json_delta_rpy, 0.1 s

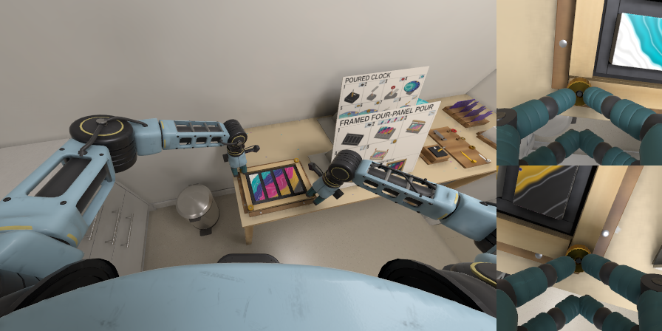R 365 -264 45, 0 0 -100, 53 -85 0, 4, tips 17 -11 128, 19 10 129, -19 5 127, -19 -5 127. L 483 44 46, 0 0 -100, -95 -33 0, 5, tips 20 11 129, 19 -10 129, -19 -5 127, -19 5 127. Base. Head 0 57. Camera 122 -1 648, 54 0 -84, 0 -100 0

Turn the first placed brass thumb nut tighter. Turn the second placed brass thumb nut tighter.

{"right": {"position": {"x": 0.4, "y": -0.4, "z": 0.0}, "rotation": {"roll": 0.0, "pitch": 0.1, "yaw": 2.7}, "grip": 0.00}, "left": {"position": {"x": 1.1, "y": 0.3, "z": -0.3}, "rotation": {"roll": -0.1, "pitch": 0.0, "yaw": -3.8}, "grip": 0.00, "thumb": {"thumb_x": -0.5, "thumb_y": -0.5, "thumb_z": -1.0}, "ring": {"ring_x": 0.0, "ring_y": -0.6, "ring_z": -1.1}}}
